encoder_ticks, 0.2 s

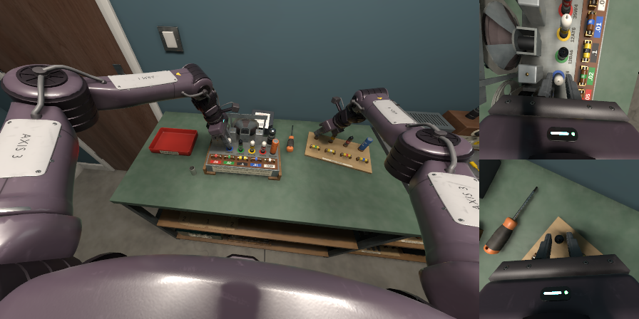R joints 83 23 -101 20 -52 23 67, 754 -322 58, 41 23 -88, 50 -87 0, 30. L joints 101 28 -113 74 -58 27 52, 593 104 110, 1 -34 -94, -100 -1 0, 26. Torso joints 723. Base. Camera 132 7 606, 60 7 -80, 11 -99 0
2989,2306,894,2278,1455,2314,2814,30,3193,2369,757,2892,1386,2352,2644,26,723,0,0,2048

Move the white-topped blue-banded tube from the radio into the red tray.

2989,2299,885,2266,1457,2324,2814,0,3194,2369,757,2891,1385,2353,2643,0,723,0,0,2048
